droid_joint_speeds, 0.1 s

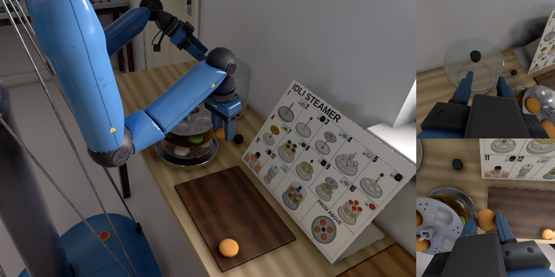R joints -12 -1 117 0 -108 -1, 439 -142 157, 14 2 -99, 22 -98 1, 40. L joints 9 -4 122 29 -77 -35, 533 181 238, 66 -38 -65, -49 -87 0, 52. Torso joints 731. Base. Camera 16 -785 744, 39 68 -63, 88 -47 5

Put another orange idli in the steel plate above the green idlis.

[-0.64, 0.14, -0.12, -0.13, -0.03, 0.84, 0.59, 0.00, 0.00, 0.00, 0.00, 0.00, 0.00, 0.45, 0.000, 0.000, 0.000, 0.00]
